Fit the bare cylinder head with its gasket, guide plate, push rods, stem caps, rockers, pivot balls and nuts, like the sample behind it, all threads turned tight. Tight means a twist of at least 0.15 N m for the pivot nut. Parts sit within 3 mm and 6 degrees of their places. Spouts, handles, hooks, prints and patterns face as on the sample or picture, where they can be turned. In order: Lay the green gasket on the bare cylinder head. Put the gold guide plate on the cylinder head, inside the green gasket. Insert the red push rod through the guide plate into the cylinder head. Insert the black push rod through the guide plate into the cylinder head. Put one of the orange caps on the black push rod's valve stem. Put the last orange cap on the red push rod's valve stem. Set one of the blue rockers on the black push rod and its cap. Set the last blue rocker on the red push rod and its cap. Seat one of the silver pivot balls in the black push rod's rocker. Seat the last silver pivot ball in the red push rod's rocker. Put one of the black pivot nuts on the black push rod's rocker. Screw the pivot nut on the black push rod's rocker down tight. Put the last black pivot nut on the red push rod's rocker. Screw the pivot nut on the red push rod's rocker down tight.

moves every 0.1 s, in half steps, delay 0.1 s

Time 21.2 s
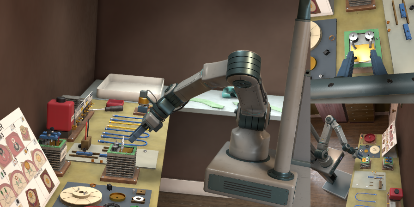C514 R483636675435576502505502600032e568554610

R446460564
R437484577
R432500583e395510551
R432508583500500500492e397522550
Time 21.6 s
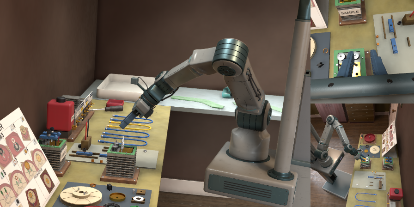C514 R471631690435576503505501600032e552551621

R433512582e403524556
R433512582501500502500e412524562
R434512584e417528564
R433510582e423530565
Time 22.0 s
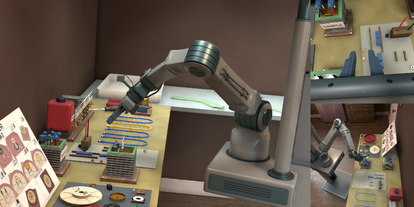C514 R457633707434575503505501600024e534556633

R433510582e428532569
R434510584e433534570
R434514584e438538574
R435514581e444538573
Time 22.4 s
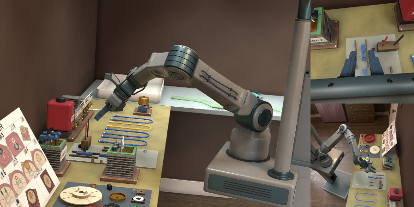C514 R443636724435576503505500600024e519563648

R440516573e453538567
R451516561499500503500e462534559
R467516542
R480514524
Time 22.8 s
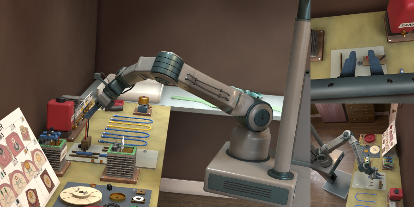C514 R434639736434575503505501600024e512569659

R492510510
hold
hold
hold
hold
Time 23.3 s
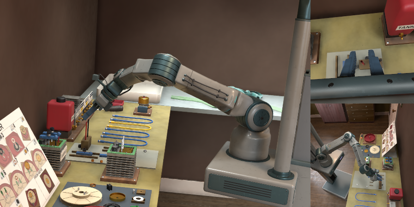C514 R432640738434575503505501600024e510571662

hold
R499498498
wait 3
R502506499
R504514500503500501500
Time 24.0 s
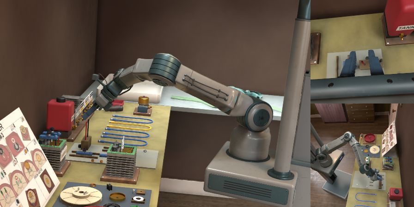C514 R432640738434575503505501600024e510571662

R504524500
R504530500
R504528502
R501520502e494516499
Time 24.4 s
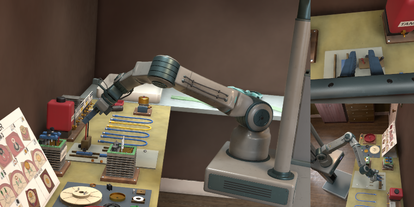C514 R433646738433575504505499600024e509574662

R500510500
hold
hold
R501500502500500500476
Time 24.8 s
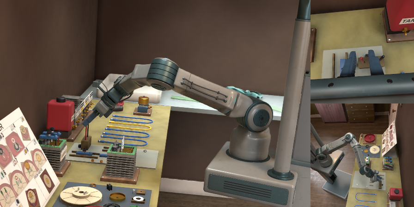C514 R433647738433575504505499600024e509575662

R500500500
hold
hold
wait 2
R500490500
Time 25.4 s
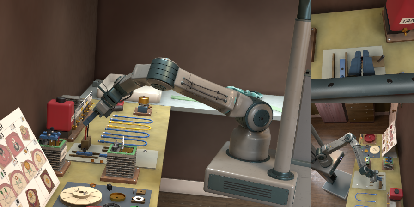C514 R433647738434575504505499600003e509575662

R500476500
R500458500
R502446499e514472496
R509442492e518470487
